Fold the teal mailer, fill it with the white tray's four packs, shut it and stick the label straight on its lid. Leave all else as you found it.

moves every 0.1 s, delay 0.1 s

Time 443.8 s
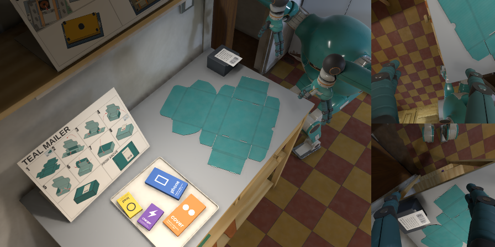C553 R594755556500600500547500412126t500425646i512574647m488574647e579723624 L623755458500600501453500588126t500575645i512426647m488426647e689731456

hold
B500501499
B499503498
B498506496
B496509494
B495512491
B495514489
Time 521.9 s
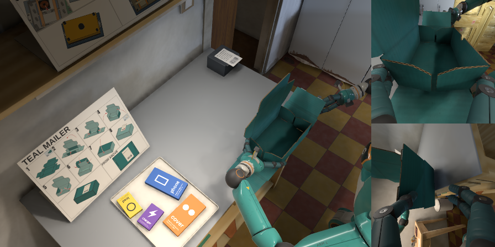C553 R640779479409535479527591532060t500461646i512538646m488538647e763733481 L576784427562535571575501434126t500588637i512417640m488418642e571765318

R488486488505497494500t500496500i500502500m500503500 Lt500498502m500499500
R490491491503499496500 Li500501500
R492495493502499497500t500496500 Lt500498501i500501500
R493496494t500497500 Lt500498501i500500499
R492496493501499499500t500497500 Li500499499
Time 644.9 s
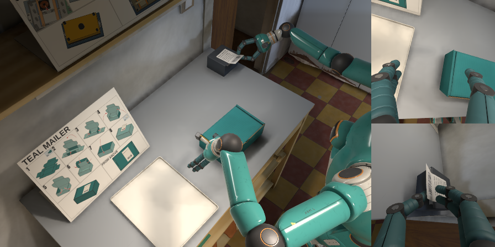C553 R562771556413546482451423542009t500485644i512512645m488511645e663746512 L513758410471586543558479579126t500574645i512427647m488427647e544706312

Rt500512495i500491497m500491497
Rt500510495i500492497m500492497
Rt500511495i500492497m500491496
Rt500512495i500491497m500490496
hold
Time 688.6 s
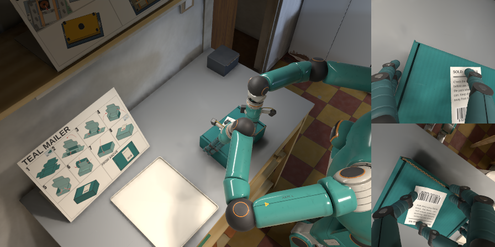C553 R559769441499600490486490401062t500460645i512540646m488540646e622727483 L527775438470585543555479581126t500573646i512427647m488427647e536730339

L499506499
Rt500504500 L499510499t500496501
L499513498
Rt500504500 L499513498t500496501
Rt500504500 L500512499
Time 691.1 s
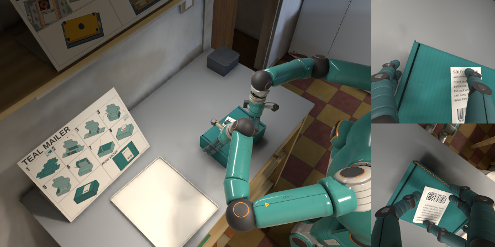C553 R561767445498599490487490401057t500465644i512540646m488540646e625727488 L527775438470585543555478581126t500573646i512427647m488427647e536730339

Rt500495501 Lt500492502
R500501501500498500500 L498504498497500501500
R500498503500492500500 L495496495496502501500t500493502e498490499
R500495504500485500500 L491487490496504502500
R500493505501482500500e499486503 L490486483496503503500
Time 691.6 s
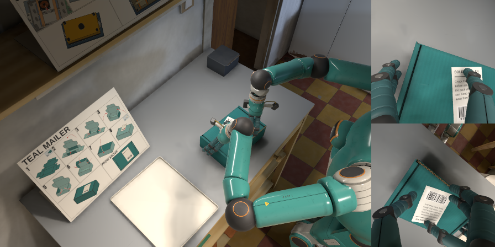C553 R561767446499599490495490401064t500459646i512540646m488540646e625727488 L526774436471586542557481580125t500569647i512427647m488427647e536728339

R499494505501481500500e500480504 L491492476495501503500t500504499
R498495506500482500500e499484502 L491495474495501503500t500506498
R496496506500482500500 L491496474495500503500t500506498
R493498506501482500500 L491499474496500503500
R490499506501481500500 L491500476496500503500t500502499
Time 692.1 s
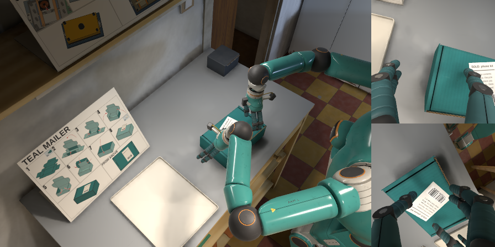C553 R560764449503600491530491405064t500459646i512540646m488540646e624719489 L521769423466587535559491580126t500573646i512427647m488427647e537720329

R487500506500481500500 L495506484497500502500
R486501506500481500500 L498512493
R485501506500482501500 L499515499
R484501505501482501500 L500514500
R484502503501482501500 L501511499
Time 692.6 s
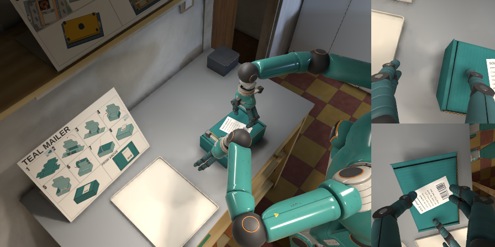C553 R553763452505600493561491422064t500459646i512540646m488540646e620716483 L519773418464587534560494580126t500575645i512427647m488427647e539719324

R482504500501482500500
R480506497501481500500
R479508493500482501500 Lt500497502
R485509494500487501500
R492510497501493501500 Lt500496502
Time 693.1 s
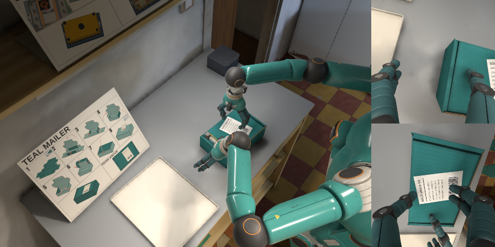C553 R543766451506600495584492446064t500459646i512540646m488540646e613713467 L519773417465587535559491580126t500576645i512427647m488427647e539719323

R496511500
R498511500500499500500
Lt500496501
R500503500
Lt500496502
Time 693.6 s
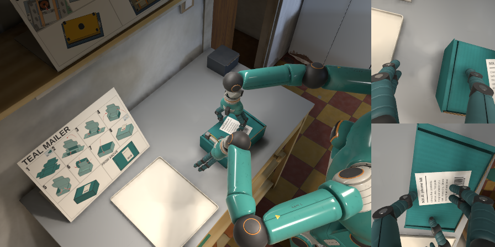C553 R541770450506600497586493450063t500459645i512540646m488540646e612714463 L519773417465587536560491580126t500575645i512427647m488427647e539719323

hold
Lt500495502
R501503499t500499500
R503503498
R504503498
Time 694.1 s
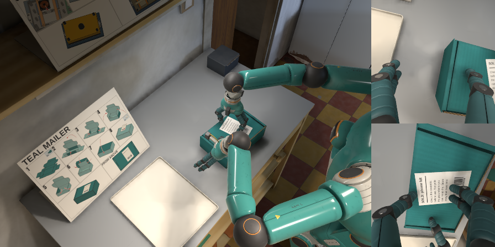C553 R542770450505600497586494450064t500458645i512540646m488540646e612715464 L519773418465587536560491580126t500575645i512427647m488427647e539719322

R505503497
R505502497 Lt500495502
R505502498
R505502498t500504501
R505502498
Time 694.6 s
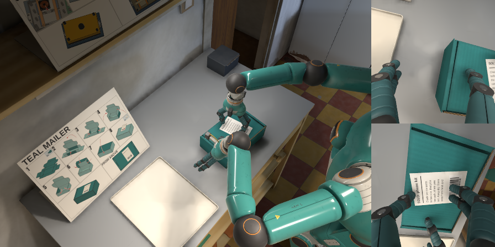C553 R544770449505600497587494450067t500456645i512540646m488540646e613716467 L519773418465587536560491580126t500575645i512427647m488427647e539719322

Rt500505500 Lt500494502
Rt500505500
R501503500
Rt500505500
Rt500506500
R503503499
R504502498
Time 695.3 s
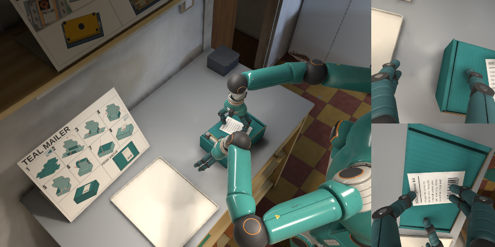C553 R544770448505600497587494450066t500457646i512540646m488540646e614716469 L519773418465587536560491580126t500575645i512427647m488427647e539719323

R504502498t500507500
Rt500509499
hold
Rt500511499 Lt500494503
hold
Rt500512499 Lt500493503
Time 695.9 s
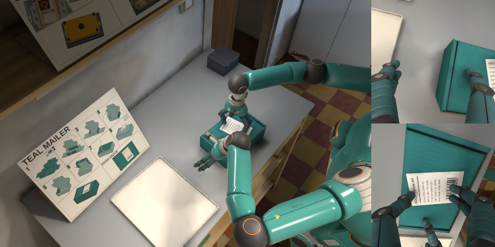C553 R545770448505600497586494450067t500455646i512540646m488540646e614717470 L519773418466587536560491580126t500575645i512427647m488427647e539719322

R502500498
Rt500511499
R501499499t500510499
R499498501t500497500
R499498500t500493501 Lt500492502
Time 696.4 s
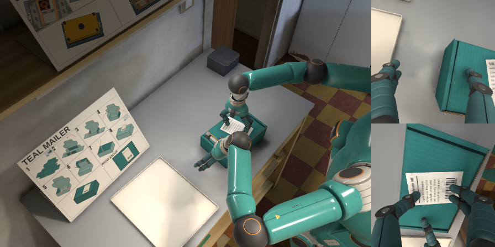C553 R546770448506600497586493450056t500467645i512540646m488540646e614717470 L519773418465587536560491579126t500575646i512427647m488427647e539719322

R500499500t500492501
R500499501
R499498501
hold
hold
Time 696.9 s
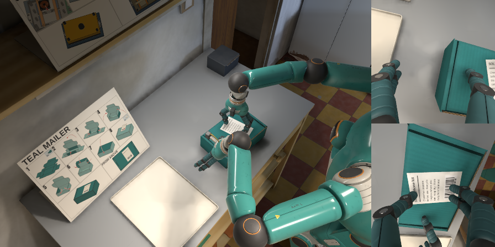C553 R546769448506600496586493450063t500459645i512540646m488540646e614716470 L519773418465587536560491579126t500575645i512427647m488427647e539719323

Lt500492503
hold
Lt500491503
R499500500
R496496502
R493491503
R491490504
R492491504
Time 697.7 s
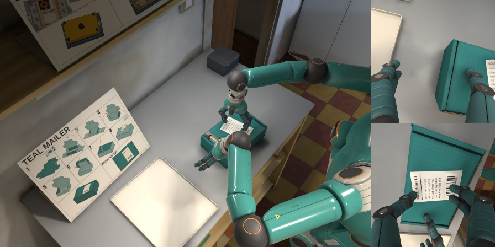C553 R544767448506600496586493450063t500459645i512540646m488540646e613714468 L519773418466587536560491579126t500574645i512427647m488427647e539719323

R495495502
Lt500491504
hold
hold
Rt500498501i500502501m500502501
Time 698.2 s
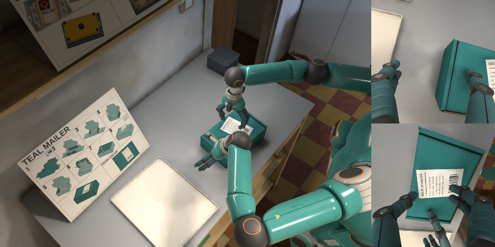C553 R542764449506600496586493450063t500459645i512540646m488540646e612711464 L519773418466587536560491579126t500574646i512427647m488427647e539719323

Rt500489502i500510502m500510502 Lt500491503
Rt500481503i500517502m500518502
Rt500472500i500528500m500528500
Rt500476498i500521499m500521499
Ri500516498m500516498
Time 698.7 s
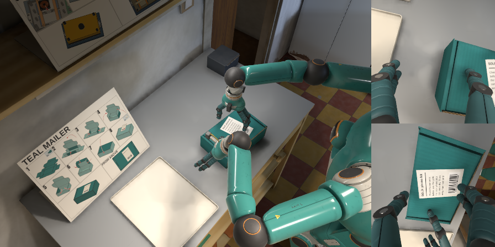C553 R542764449506600496586493450109t500436648i512562649m488562649e612711464 L519773418466587536560491579126t500574646i512427647m488427647e539719323

Rt500493498i500508498m500508498
Rt500497499i500505499m500505499 Lt500491502
hold
Rt500505500i500495500m500495500
Rt500513500i500488500m500488500
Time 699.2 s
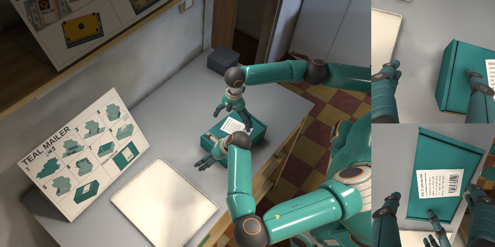C553 R542764449506600496586493450126t500425645i512574647m488574647e612711464 L519773418466587536560491579126t500574645i512427647m488427647e539719323

Ri500488500m500488500
Rt500510499i500490499m500490499
Rt500507500i500489500m500489500
Rt500505500i500489500m500489500
Rt500505500i500488500m500488500 Lt500491504
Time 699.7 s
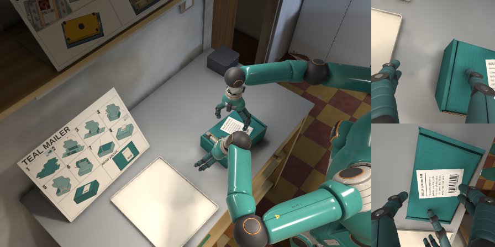C553 R542764449506600496586493450097t500441646i512556647m488556647e612711464 L519773418466587536560491579126t500574645i512427647m488427647e539719323

Rt500506500i500489498m500489498
Rt500507500i500488493m500488493
Rt500508500i500488488m500488488
Rt500509498i500488486m500488486
Rt500509495i500489490m500489490
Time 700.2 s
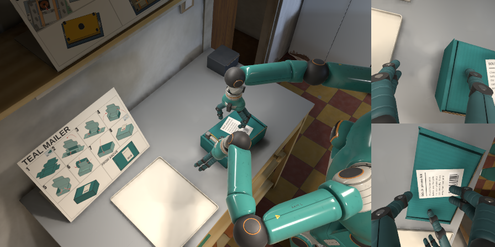C553 R542764449506600496586493450069t500451646i512536638m488536638e612711464 L519773418466587536560491579126t500574646i512427647m488427647e539719323

Rt500509492i500490495m500489495
Rt500510488i500490498m500490498 Lt500491503
Rt500512488i500494499m500494499
Rt500510492i500495500m500496500
Rt500508496
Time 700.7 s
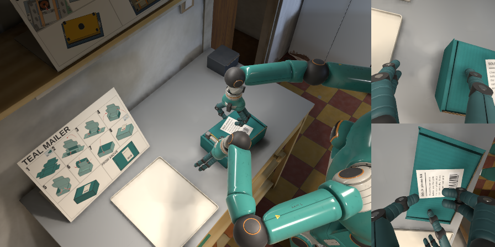C553 R542764449506600496586493450038t500468632i512523630m488523630e612711464 L519773418466587536560491579126t500574646i512427647m488427647e539719323

Rt500506499
Rt500505500 Lt500492502
Rt500504500
Rt500505499i500498499m500498499
Rt500502500i500500499m500499500 Lt500492503
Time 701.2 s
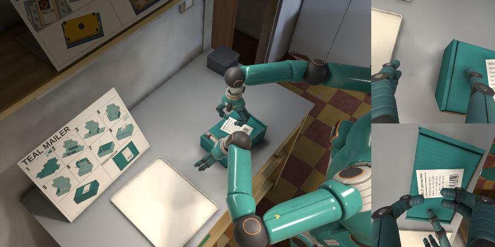C553 R542764449506600496586493450028t500476630i512521631m488521631e612711464 L519773418466587536560491579126t500574645i512427647m488427647e539719323

Rt500501499i500499499m500498499
Rt500500501i500501500m500501500
Rm500501500 Lt500491503
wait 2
R494508504500501499500
R489515506
R490515505499501499500e493496457
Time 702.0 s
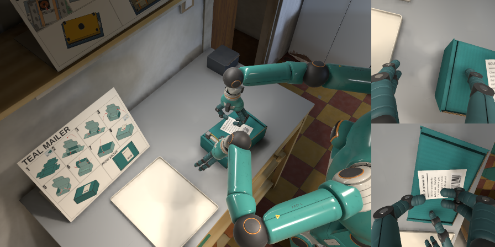C553 R541766450507600496586492449026t500478630i512521630m488521630e611711461 L519773418465587536560491579126t500574645i512427647m488427647e539719323

R495510504e495496463
Re499498481
Lt500491504
hold
hold
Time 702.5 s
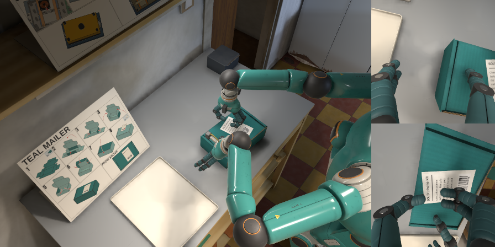C553 R539769452507600495586491449026t500478630i512521630m488521630e609710447 L519773418465587536560491579126t500574646i512427647m488427647e539719323

hold
L499502499
L499494499
L499488499t500492502
L499485500t500497500
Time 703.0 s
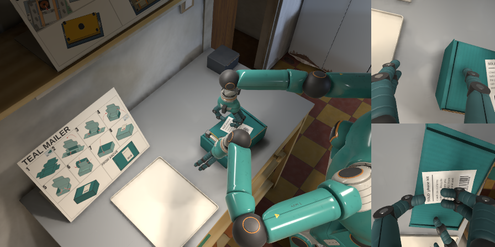C553 R539770452507600495586491449026t500478630i512521630m488521630e609710448 L519772417465587534560493580124t500568648i512427647m488427647e539719323

L500490500t500505498
Lt500508497
L500500500
hold
hold
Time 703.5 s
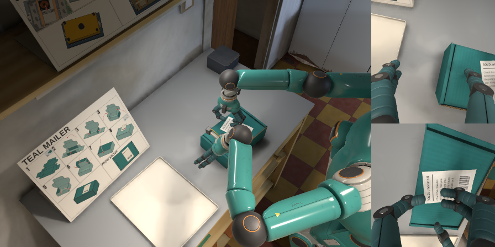C553 R539769452507600496586492449026t500478630i512521630m488521630e609710448 L519768417464588533560495580126t500573646i512427647m488427647e538717324

R501501500e501498489 L501501501 B500501500
R502501501e500497483 L502501502 B500502500
R502501501e500498490 L502501501 B501503500
R501501501 L502501501
B500502500
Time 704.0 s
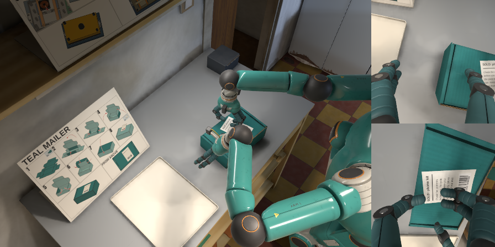C553 R539769452507600496586492449026t500478630i512521630m488521630e608709443 L519768417464587533560495580126t500574645i512427647m488427647e538717324

hold
R501500500
hold
hold
hold
R500500500 L500500500
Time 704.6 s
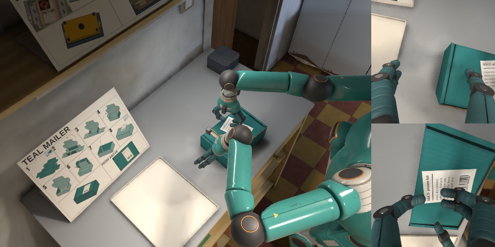C553 R539770452507600495586491449026t500478630i512521630m488521630e608709442 L519768417464588533560495580126t500574645i512427647m488427647e537717324

R499499500
R498497501
R498496503499500501500
R497495503e502499509
R497494503499500501500e502500519
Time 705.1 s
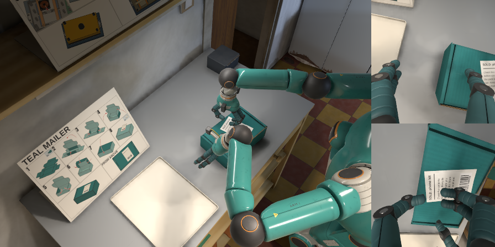C553 R538768452506600495586492449026t500478630i512521630m488521630e608709445 L519768417464588533560495580126t500574645i512427647m488427647e537717324

R498494505499500501500e504501526
R500492506499500502500e505500529
R504493507e506502531
R507493507e507502531
R510496508e508503532
